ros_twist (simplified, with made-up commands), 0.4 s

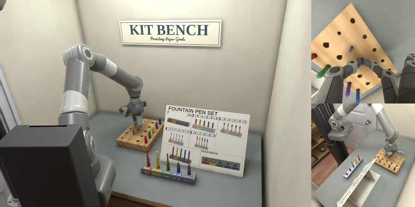R 654 -105 82, 6 4 -100, 87 50 7, 4, tips 0 -16 176, 30 121 160, 0 12 178, -30 124 157. Base. Camera -603 -365 875, 89 10 -45, 8 -100 -6

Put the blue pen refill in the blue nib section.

twist: {linear: {x: 0.000, y: 0.000, z: 0.042}, angular: {x: 0.00, y: 0.00, z: 0.00}}
gripper: {position: 0.000}
thumb: {thumb_x: 0.000, thumb_y: 0.013, thumb_z: -0.005}
index: {index_x: 0.000, index_y: -0.032, index_z: 0.026}
middle: {middle_x: 0.000, middle_y: -0.021, middle_z: -0.008}
ring: {ring_x: 0.000, ring_y: -0.030, ring_z: 0.023}
cmd_vel: {linear: {x: 0.000, y: 0.000}, angular: {z: 0.000}}
